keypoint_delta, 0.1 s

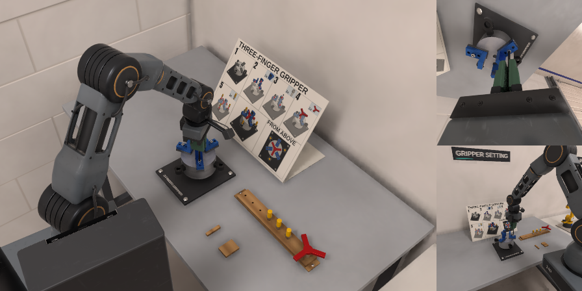R -66 981 957, 0 100 0, -34 0 -94, 4. Base. Camera 1162, -1 72 70, 100 1 0

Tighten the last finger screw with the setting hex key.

R500500501507500488493500508 B500500500
